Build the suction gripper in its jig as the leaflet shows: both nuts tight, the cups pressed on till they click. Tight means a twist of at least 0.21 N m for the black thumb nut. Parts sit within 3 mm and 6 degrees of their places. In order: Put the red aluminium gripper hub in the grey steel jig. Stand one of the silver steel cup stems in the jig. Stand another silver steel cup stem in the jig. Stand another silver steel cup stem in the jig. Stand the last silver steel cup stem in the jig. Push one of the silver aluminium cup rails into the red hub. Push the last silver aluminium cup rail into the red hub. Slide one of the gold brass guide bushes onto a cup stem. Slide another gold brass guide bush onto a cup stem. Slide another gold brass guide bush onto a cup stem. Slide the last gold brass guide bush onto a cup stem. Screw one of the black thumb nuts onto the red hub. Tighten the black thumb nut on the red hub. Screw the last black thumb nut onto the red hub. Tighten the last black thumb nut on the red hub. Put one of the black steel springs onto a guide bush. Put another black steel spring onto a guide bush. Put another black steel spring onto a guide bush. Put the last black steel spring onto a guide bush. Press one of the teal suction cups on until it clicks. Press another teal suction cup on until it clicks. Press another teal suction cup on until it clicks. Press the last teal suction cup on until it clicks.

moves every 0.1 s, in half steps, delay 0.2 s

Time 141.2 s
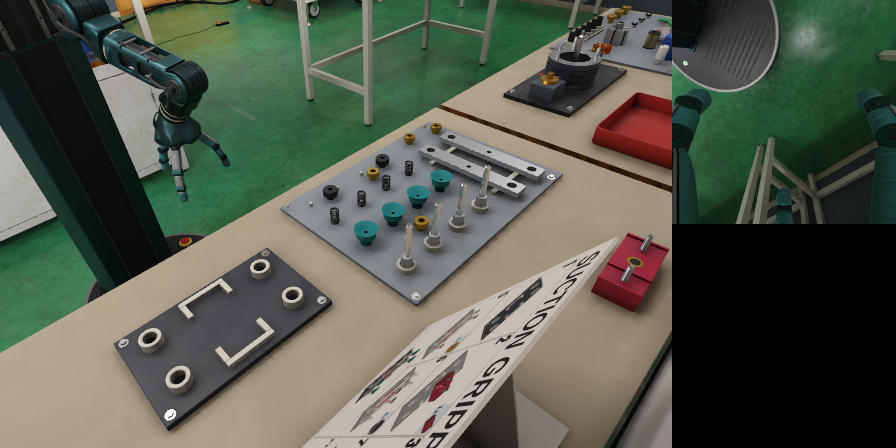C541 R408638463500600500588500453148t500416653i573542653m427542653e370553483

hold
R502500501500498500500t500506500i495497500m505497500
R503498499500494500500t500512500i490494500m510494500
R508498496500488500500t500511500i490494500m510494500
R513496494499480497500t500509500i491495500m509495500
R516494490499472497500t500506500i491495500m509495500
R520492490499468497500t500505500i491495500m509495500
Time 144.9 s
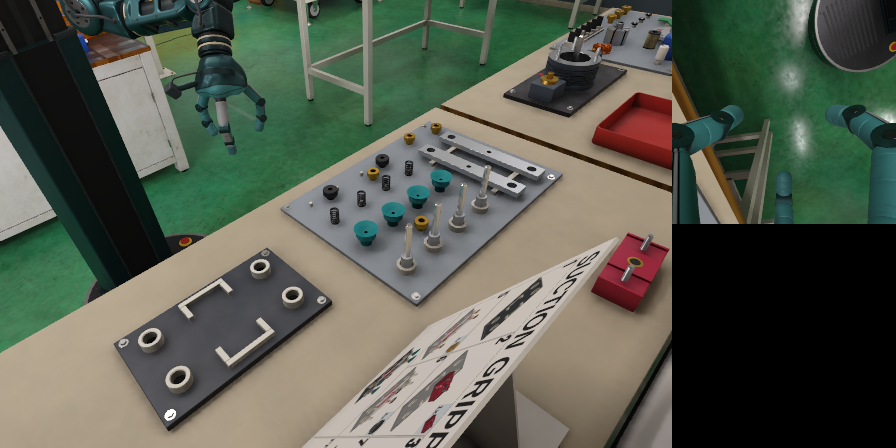C541 R443605450501600500485500599090t500447653i546527653m454527653e377552485

R519476494500464500500
R519476494500462500500
R521478494502462501500
R520478496502464501500
R518478496500466500500
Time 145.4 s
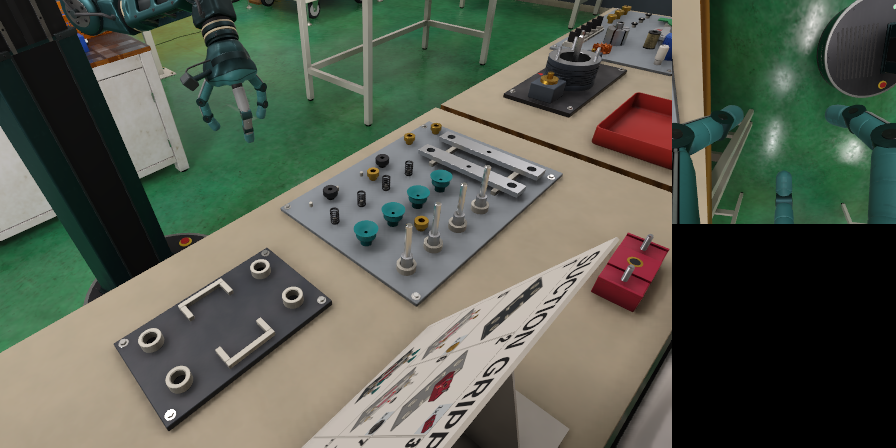C541 R449598448500600501451499587090t500447653i546527653m454527653e379551484

R518480496498468499500
R516482495498472499500
R512486496501478498500
R509490499501486498500
R504494499498492499500
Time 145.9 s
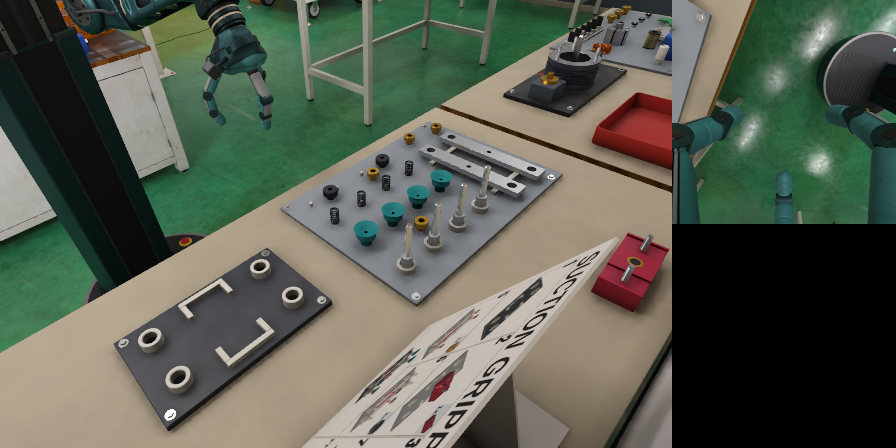C541 R453593447500600500429499570090t500447653i546527653m454527653e381550482

R503496499500494500500
R502500501500498500500
hold
hold
hold
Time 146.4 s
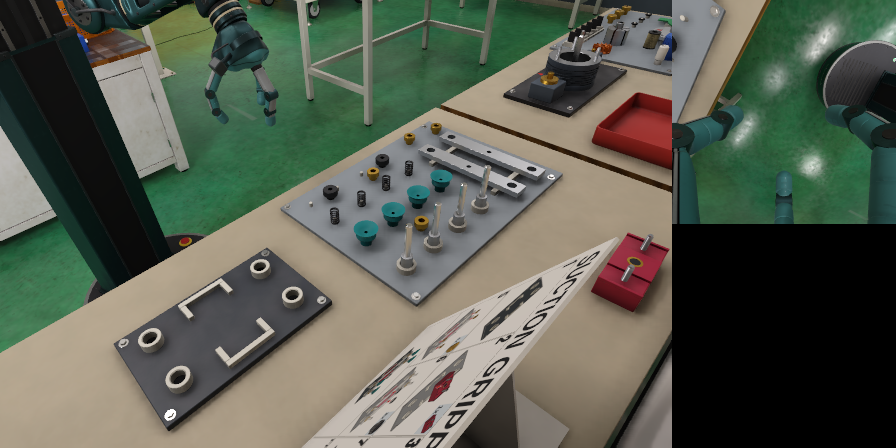C541 R454592447500600500426500567090t500447653i546527653m454527653e381550482

B502500500
B507500500
B514500500
B522500499
B529500499
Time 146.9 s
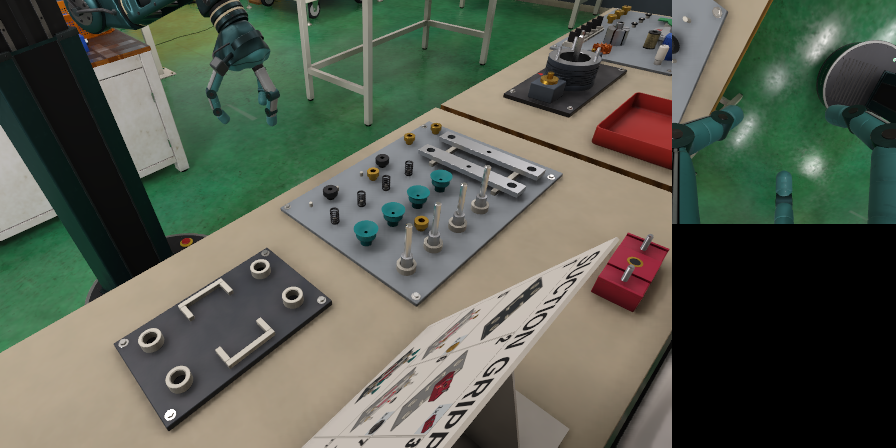C541 R456592446500600500426501567090t500447653i546527653m454527653e384550480

B536500499
B542500499
B547500498
B552500498
B557500498
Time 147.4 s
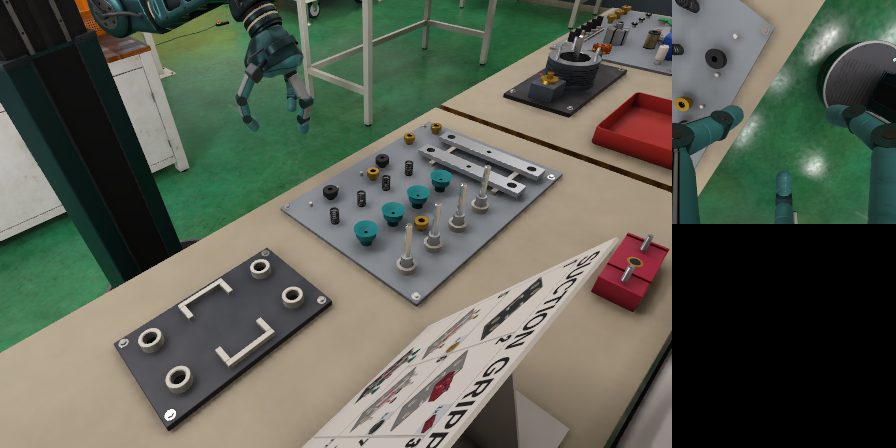C541 R475592435500600500426500567090t500447653i546527653m454527653e402550470

B561500498
B565500498
B568500498
B569500498
B570500497
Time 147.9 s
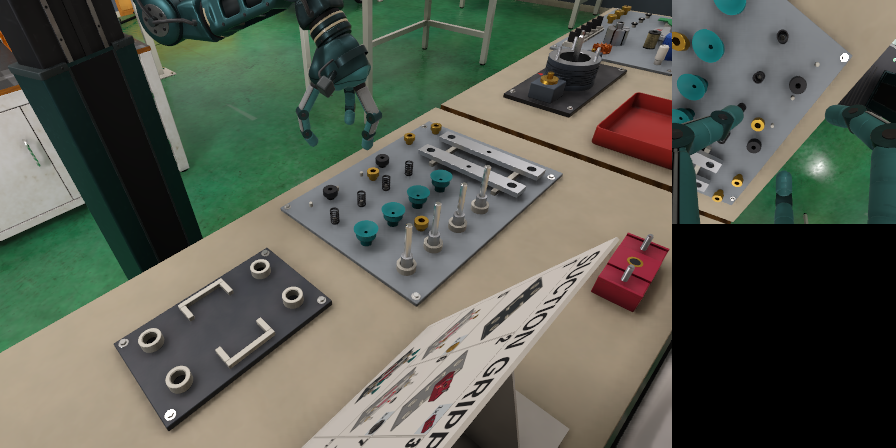C541 R505592418500600500427500568090t500447653i546527653m454527653e432550453

B570500497
B570500498
B569500498
B568500498
B565500498
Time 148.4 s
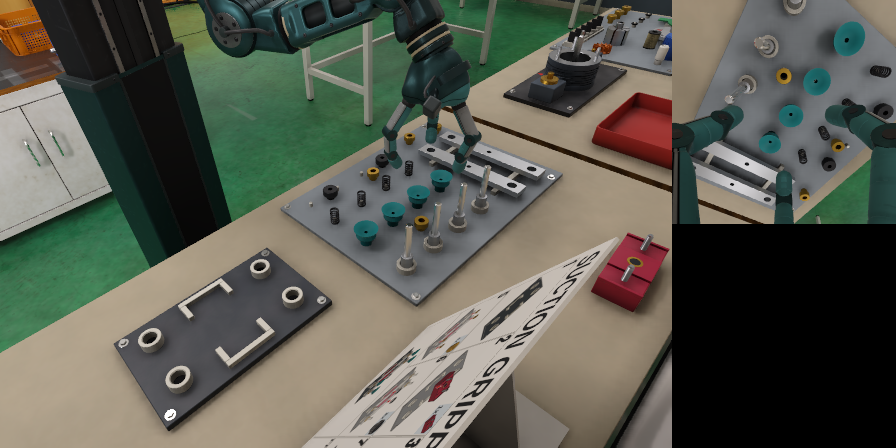C541 R539592398500600500427500568090t500447653i546527653m454527653e466550434

B562500498
B557500498
B553500498
B548500498
B543500498
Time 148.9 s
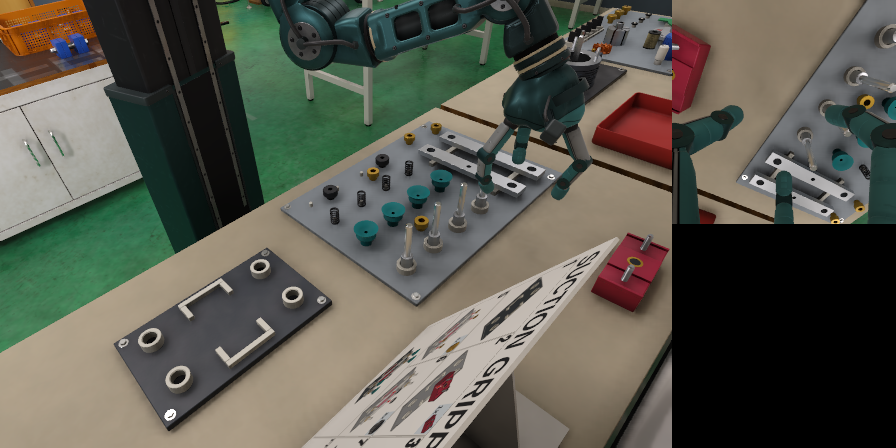C541 R568593381500600500428500569090t500447653i546527653m454527653e495550418

R497498501 B537500499
B530500499
B523500499
B516500500
B508500500
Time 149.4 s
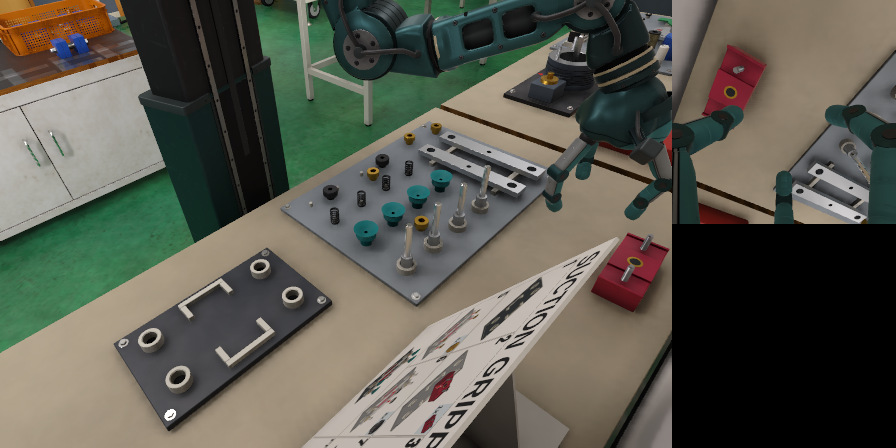C541 R584593371500600500428500569090t500447653i546527653m454527653e511550408

B502500499
B500500497
B500500495
hold
hold
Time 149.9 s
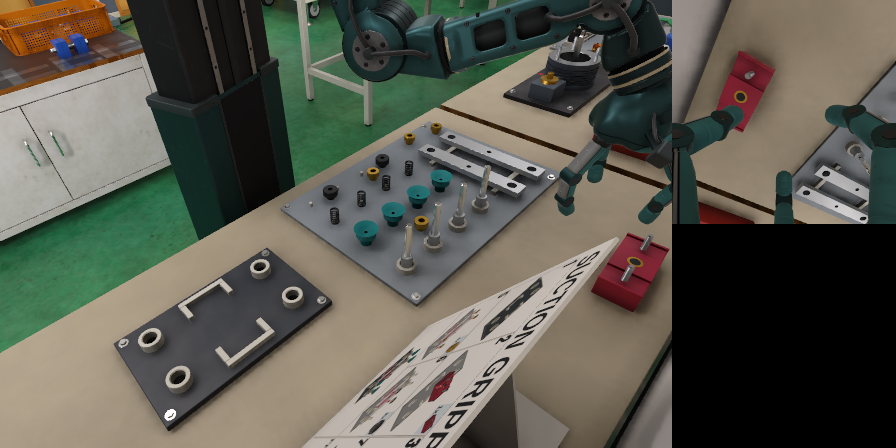C541 R584592369500600500429500570090t500447653i546527653m454527653e513550407

hold
hold
hold
R507494498
R518494496
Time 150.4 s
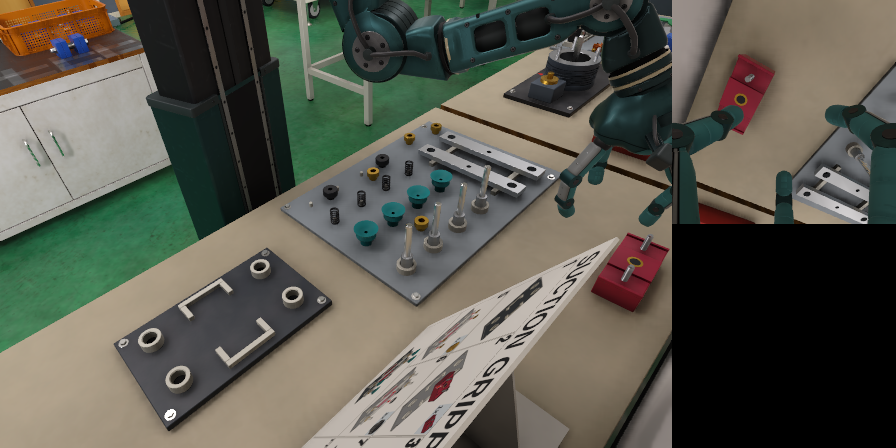C541 R585592369500600500429500570090t500447653i546527653m454527653e513550407

R539508490
R554526484500498500500
R556534485
R544534487
R528526492
